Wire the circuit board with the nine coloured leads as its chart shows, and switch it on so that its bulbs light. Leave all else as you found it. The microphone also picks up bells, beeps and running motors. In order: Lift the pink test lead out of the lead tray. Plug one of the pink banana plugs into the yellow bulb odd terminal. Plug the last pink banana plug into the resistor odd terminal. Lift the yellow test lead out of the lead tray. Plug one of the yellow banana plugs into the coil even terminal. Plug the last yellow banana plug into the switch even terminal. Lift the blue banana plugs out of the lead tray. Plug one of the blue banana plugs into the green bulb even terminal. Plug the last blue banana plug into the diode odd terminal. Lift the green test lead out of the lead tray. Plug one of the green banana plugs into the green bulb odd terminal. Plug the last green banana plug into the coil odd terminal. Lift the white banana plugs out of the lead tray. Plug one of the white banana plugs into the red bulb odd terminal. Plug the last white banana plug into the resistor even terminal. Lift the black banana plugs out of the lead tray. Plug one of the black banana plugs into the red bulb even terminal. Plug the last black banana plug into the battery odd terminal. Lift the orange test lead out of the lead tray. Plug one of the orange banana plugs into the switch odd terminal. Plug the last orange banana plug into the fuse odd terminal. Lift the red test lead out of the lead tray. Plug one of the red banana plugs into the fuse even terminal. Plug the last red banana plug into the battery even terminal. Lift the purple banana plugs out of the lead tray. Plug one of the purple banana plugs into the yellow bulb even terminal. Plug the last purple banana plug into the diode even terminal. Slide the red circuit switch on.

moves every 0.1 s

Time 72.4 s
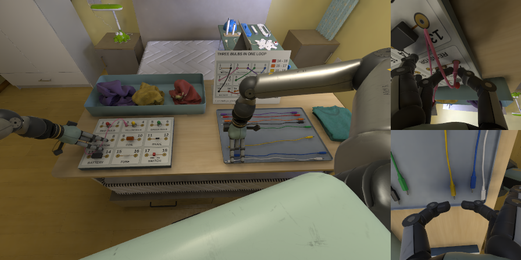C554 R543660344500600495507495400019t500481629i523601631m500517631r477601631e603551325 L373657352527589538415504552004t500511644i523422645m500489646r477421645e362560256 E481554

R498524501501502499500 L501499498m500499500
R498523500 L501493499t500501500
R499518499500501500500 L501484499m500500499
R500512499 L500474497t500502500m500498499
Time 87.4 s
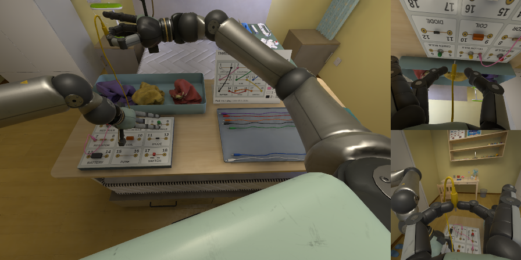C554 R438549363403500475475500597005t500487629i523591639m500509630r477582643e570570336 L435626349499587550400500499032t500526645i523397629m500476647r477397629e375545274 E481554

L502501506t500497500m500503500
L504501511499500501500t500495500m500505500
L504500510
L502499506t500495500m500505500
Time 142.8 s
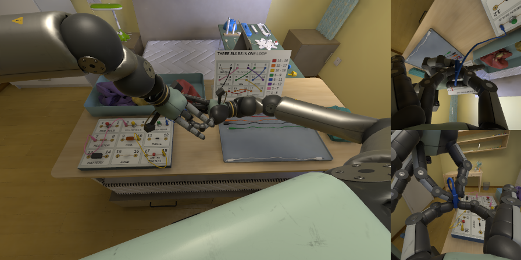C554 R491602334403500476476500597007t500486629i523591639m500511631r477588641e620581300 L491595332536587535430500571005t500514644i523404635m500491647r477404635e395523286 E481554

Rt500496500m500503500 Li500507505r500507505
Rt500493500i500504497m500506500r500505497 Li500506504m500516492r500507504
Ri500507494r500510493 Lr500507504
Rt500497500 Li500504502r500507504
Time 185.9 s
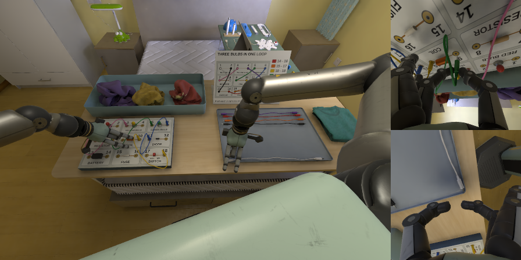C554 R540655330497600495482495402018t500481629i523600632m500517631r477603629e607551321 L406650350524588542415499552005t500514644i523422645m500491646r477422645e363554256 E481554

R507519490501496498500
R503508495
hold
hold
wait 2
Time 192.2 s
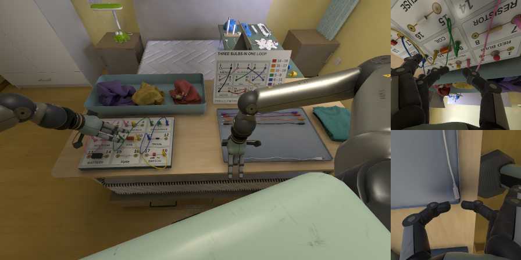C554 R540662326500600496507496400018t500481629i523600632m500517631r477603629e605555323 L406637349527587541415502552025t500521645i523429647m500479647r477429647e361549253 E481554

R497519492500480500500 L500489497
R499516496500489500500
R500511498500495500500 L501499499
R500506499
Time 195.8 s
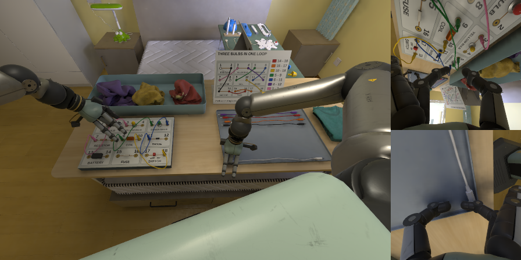C554 R540671331500600496482496402017t500482629i523600632m500516630r477603629e602559325 L414629355544587524452500588023t500521644i523398629m500481647r477400632e369542265 E481554

Rt500500499
Rm500501501
hold
hold
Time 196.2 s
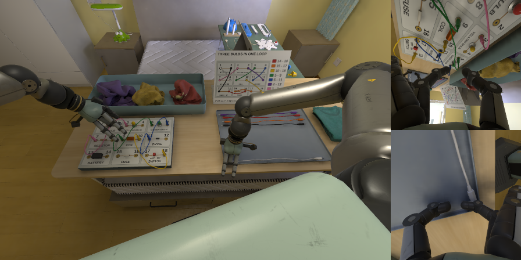C554 R540671332500600496482496402017t500482629i523600632m500516630r477603629e602559325 L414629355544587524452500588023t500521644i523398629m500481647r477400632e369542266 E481554

R501501500
R501501502m500502502
R502501503
R502500503
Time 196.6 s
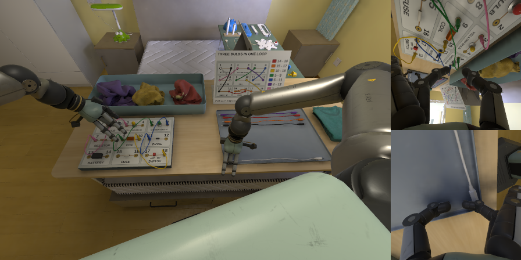C554 R540671333499600496482496402019t500482629i523600632m500519632r477603629e602559325 L414629355544587524452500588023t500521644i523398629m500481647r477400632e369542266 E481554

R502501502
R501501501m500498500
hold
Rm500498499
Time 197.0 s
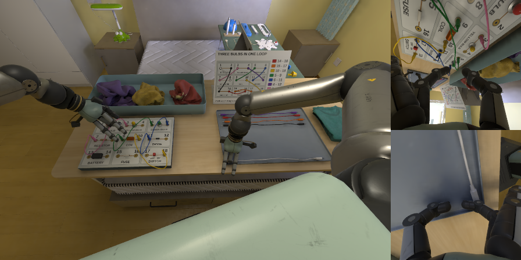C554 R540671334499600496482496402018t500482628i523600632m500517632r477603629e602559325 L414629355544587524452500588023t500521644i523398629m500481647r477400632e369542266 E481554

hold
Rm500499499
hold
hold
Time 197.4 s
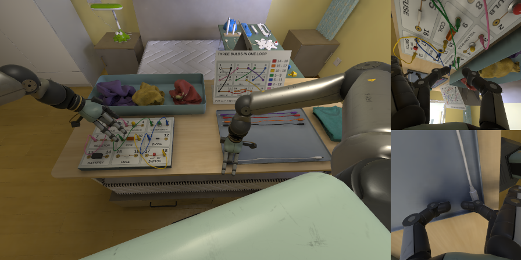C554 R540671333500600496482496402017t500482628i523600632m500516630r477603629e602559325 L414629355544587524452500588023t500521644i523398629m500481647r477400632e369542265 E481554

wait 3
Rm500501500
hold
hold
R500499499m500501501
R501494499
R501488499
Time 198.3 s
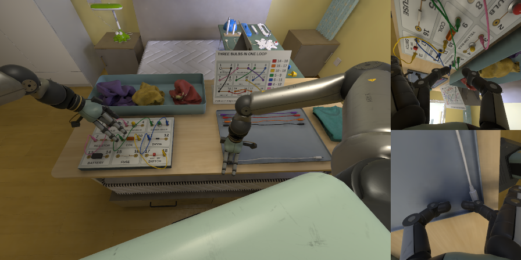C554 R541670333500600496482496402018t500482629i523600632m500517631r477603629e602559324 L414629355544587524452500588023t500521644i523398629m500481647r477400632e369542265 E481554

R500478499
R499472499
R500475499
R501484499
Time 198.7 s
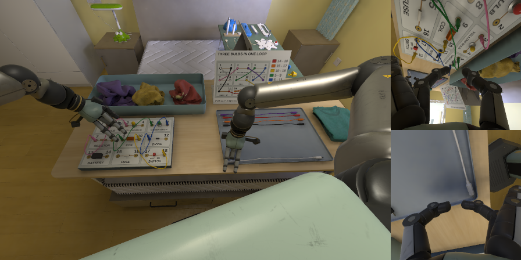C554 R541662333499600496482496402018t500482629i523600632m500517631r477603629e605555323 L414629355544587524452500588023t500521644i523398629m500481647r477400632e369542265 E481554

R500492498
R500497499
hold
hold
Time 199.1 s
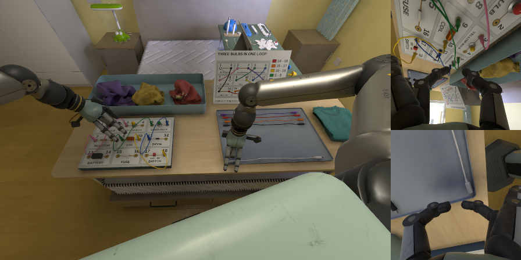C554 R541659333500600496482496402018t500482629i523600632m500517631r477603629e605554323 L414629355544587524452500588023t500521644i523398629m500481647r477400632e369542265 E481554

R500503494499496500500
R499508488498491500500
R498514483496487500500
R498517480496485500500e492506506
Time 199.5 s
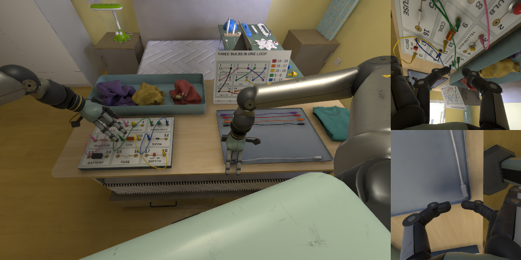C554 R540662329500600493494493400018t500482629i523600632m500517631r477603629e604556324 L414629355544587524452500588023t500521644i523398629m500481647r477400632e369542266 E481554

R499516484497488500500e492504506
R500514490498493500500
R500510495499497500500
R500506498
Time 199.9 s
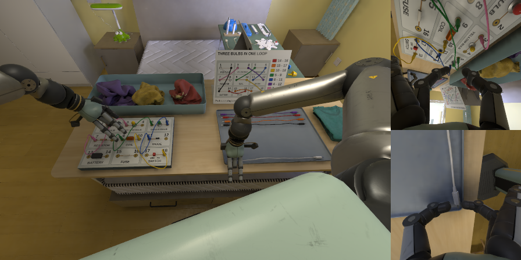C554 R540668325501599489506489401018t500482629i523600632m500517631r477603629e601557325 L414628355544587524452500588023t500521644i523398629m500481647r477400632e369542265 E481554

R500503499
hold
R500499502
R499500505
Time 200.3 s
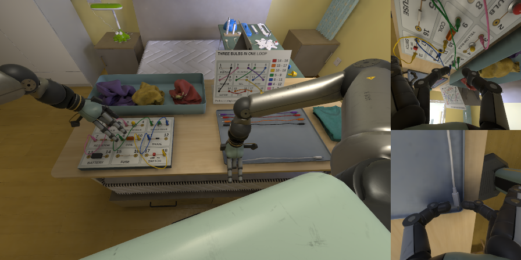C554 R540669324501599489506489401018t500482629i523600632m500517631r477603629e601558326 L414628355544587524452500588023t500521644i523398629m500481647r477400632e369542265 E481554

R499502506
R499503506
R499502506
R499502505
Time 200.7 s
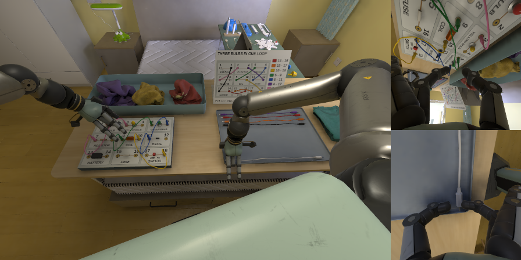C554 R539670328501599489506489401018t500482629i523600632m500517631r477603629e600558326 L414628355544587524452500588023t500521644i523398629m500481647r477400632e369542265 E481554

Rm500500499
R500500500
hold
hold
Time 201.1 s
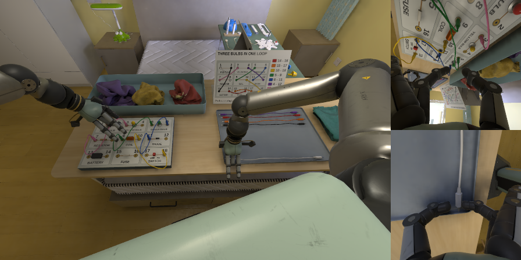C554 R539671329501599489506489401018t500482628i523600632m500517630r477603629e599558327 L414628355544587524452500588023t500521644i523398629m500481647r477400632e369542265 E481554

R500499497500502500500t500501500i500503498m500499500
R500500494500504500500t500504500m500495500
hold
Rt500504500m500496500
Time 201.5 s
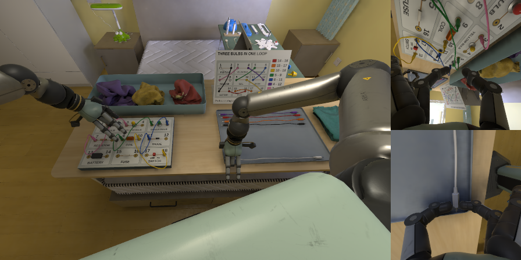C554 R539671328501599489503489401011t500485628i523602630m500513630r477603629e600559326 L414628355544587524452500588023t500521644i523398629m500481647r477400632e369542265 E481554

Rt500503501m500496501
Rt500503501m500496501
Rt500503500m500496500
Rt500500499m500499499
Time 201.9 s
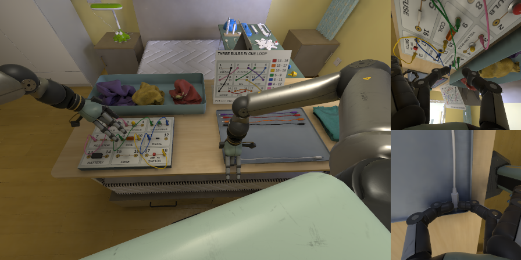C554 R539671328501599489503489401006t500487629i523602629m500510631r477603629e600559326 L414628355544587524452500588023t500521644i523398629m500481647r477400632e369542265 E481554

Rt500501498i500497503m500496497r500498502
Rt500502498i500494505m500495497r500494505
Rt500503498i500494505r500494505
Ri500494505r500494505
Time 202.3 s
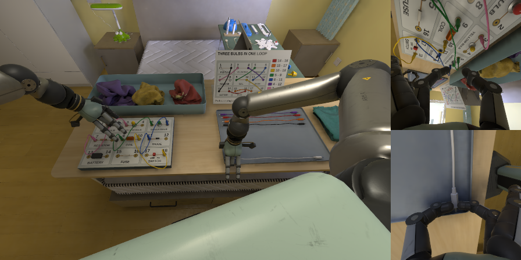C554 R539671327501599489503489401005t500487628i523597634m500510630r477597634e600559326 L414628355544587524452500588023t500521644i523398629m500481647r477400632e369542265 E481554

R500499499i500494505r500494505
R500497499i500493505r500494505
R500493499500501501500i500496503r500496503
R498485499500504502500
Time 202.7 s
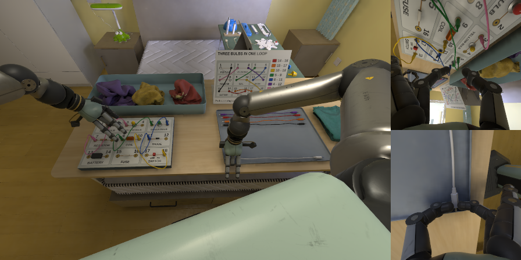C554 R539669327500599489502489401005t500487628i523591638m500510630r477592638e601558326 L414628355544587524452500588023t500521644i523398629m500481647r477400632e369542265 E481554

R495476500499508503500i500498501m500495497
R489463502497516506500i500499501
R484453504494525509500
R481446505491531511500i500498501e522483484
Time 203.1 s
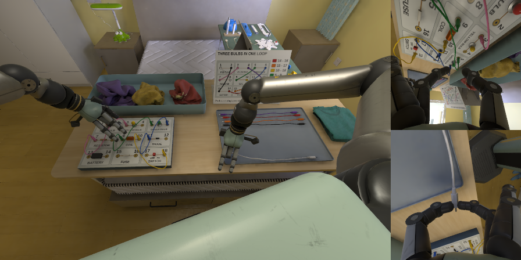C554 R533652329486598485475482405005t500487628i523591639m500510630r477592638e607553321 L414628355544587524452500588023t500521644i523398629m500481647r477400632e369542265 E481554

R479444505489532512500i500500499e520485483
R478442505487533512500e519487483
R478443505485532511500t500502499i500497501
R477444505483531511500i500494504
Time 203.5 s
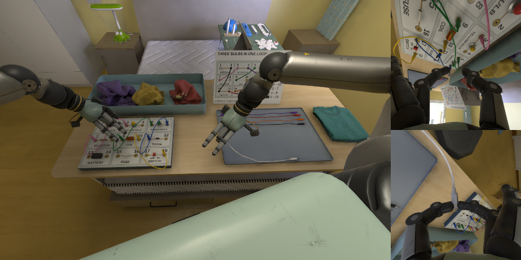C554 R523628332461590480439459432005t500487628i523588640m500510630r477592638e616548314 L414628355544587524452500588023t500521644i523398629m500481647r477400632e369542266 E481554

R477444506481531511500
R480448506480528510500
R483453508479526510500
R485457512477525510500
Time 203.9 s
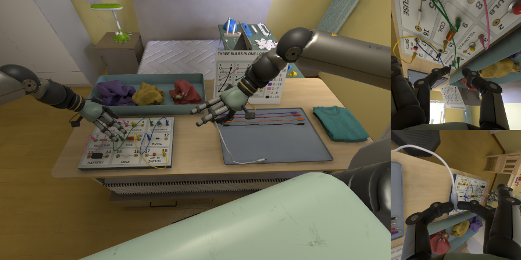C554 R514606335439576476427435477005t500487628i523583643m500510630r477592638e620547308 L414628355544587524452500588023t500521644i523398629m500481647r477400632e369542266 E481554

R487459515475525509500i500501499
R487460516473524509500
R487460516471522509500
R487461516470520509500i500498501m500494497
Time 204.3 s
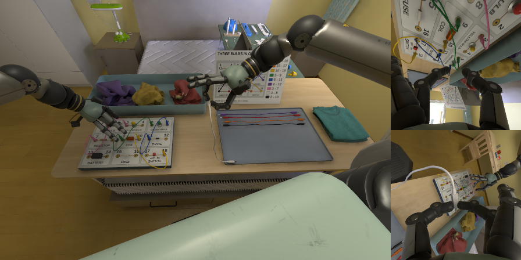C554 R508588343422556473438428531005t500487628i523584642m500510630r477592638e621548307 L414628355544587524452500588023t500521644i523398629m500481647r477400632e369542266 E481554

R487461516469519509500e499502500
R487461516468517509500e498501501
R488460516467516509500e499505502
R487460516466513509500
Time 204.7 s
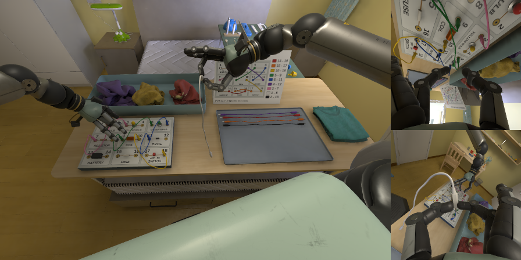C554 R503573349411535473456443570005t500487628i523582643m500510630r477592638e621549307 L414628355544587524452500588023t500521644i523398629m500481647r477400632e369542265 E481554

R487461516466511509500
R486462516465509509500
R485464515466507508500
R482472512475505506500
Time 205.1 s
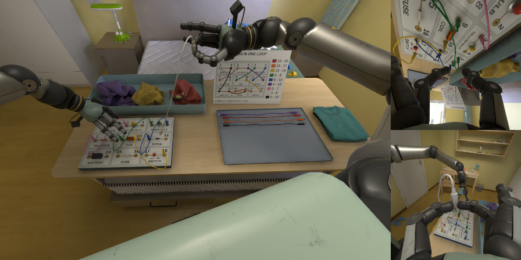C554 R496555358404508474473486595005t500487628i523582643m500510630r477592638e618553310 L414629355544587524452500588023t500521644i523398629m500481647r477400632e369542265 E481554

R480480510484503504500
R477484508488502504500e481520518
R468488509492501503500e472522525
R455491512e461518530
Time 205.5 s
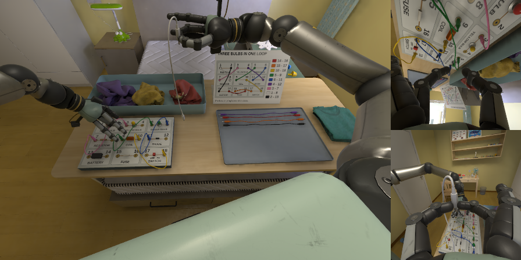C554 R484548363403500475475500597005t500487628i523582643m500510630r477592638e610560318 L414628355544587524452500588023t500521644i523398629m500481647r477400632e369542265 E481554

R445491513e451514534
R442493513500501500500e445516532
R442492513e443509529
R444492512e443503524
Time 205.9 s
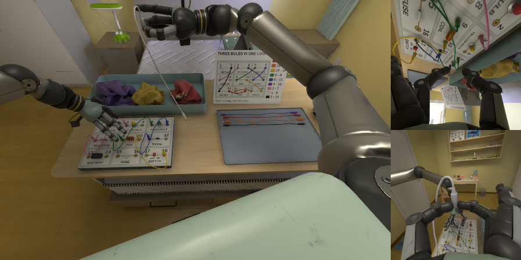C554 R460545369403500475475500597005t500487628i523582643m500510630r477592638e589565331 L414628355544587524452500588023t500521644i523398629m500481647r477400632e369542265 E482554

R446492511e444497520
R448493511
R459494509
R474498506500501500500e469497506
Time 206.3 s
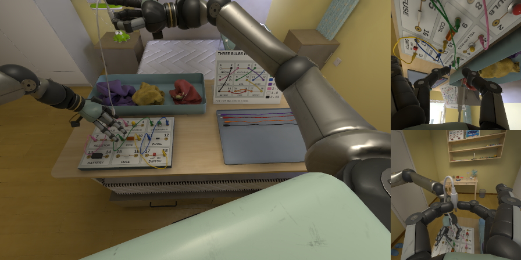C554 R440543374403500475475500597005t500487628i523582643m500510630r477592638e568563338 L414628355544587524452500588023t500521644i523398629m500481647r477400632e370542265 E481554

R488501503e482502502
R498503500e492503501
R502503499
R502503498
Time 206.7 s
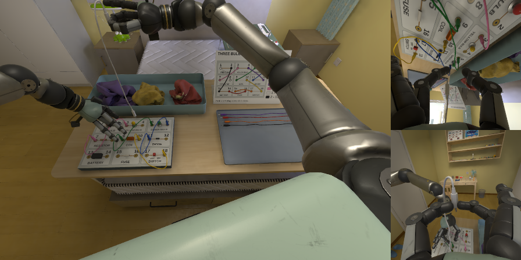C554 R438545375403500476476500597005t500487628i523582643m500510630r477592638e563564339 L414628355544587524452500588023t500521644i523398629m500481647r477400632e369542265 E481554

R501504499
R501504499
R501504499
R501503498
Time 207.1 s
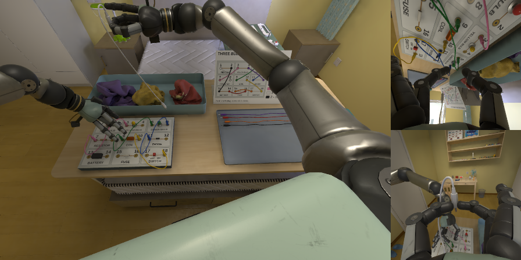C554 R438547375403500476476500597005t500487628i523582643m500510630r477592638e564565338 L414628355544587524452500588023t500521644i523398629m500481647r477400632e369542265 E481554

R501503498
R501504498
R501504499
R501504499
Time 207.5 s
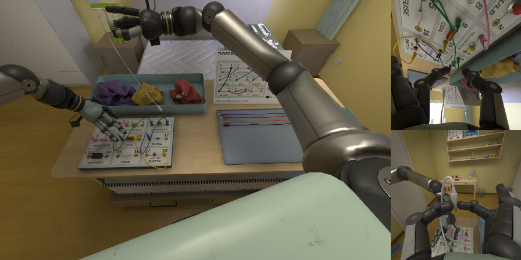C554 R438549375403500476476500597005t500487628i523582643m500510630r477592638e564566338 L414628355544587524452500588023t500521644i523398629m500481647r477400632e369542265 E481554

R501503499
L501499499
R501500498
hold
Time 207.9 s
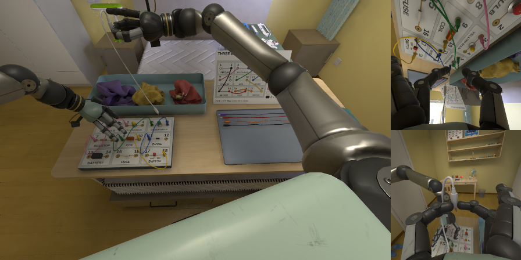C554 R438550375403500476476500597005t500487628i523582643m500510630r477592638e564567338 L414628355544587524452500588023t500521644i523398629m500481647r477400632e369542265 E481554

hold
hold
hold
hold
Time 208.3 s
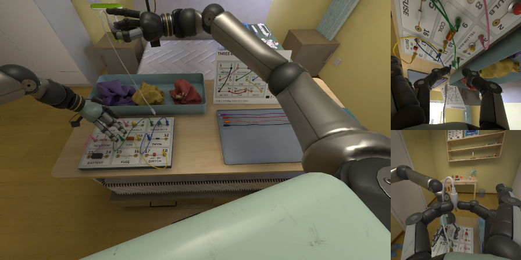C554 R438550375403500476476500597005t500487628i523582643m500510630r477592638e564567338 L414628355544587524452500588023t500521644i523398629m500481647r477400632e369542265 E481554

R502498499
hold
Rt500502500m500494496
hold
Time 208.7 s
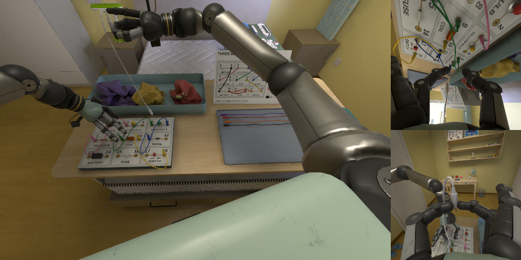C554 R438550375403500476476500597005t500487629i523582643m500509630r477592638e564567338 L414628355544587524452500588023t500521644i523398629m500481647r477400632e369542265 E481554

hold
hold
hold
R501499498
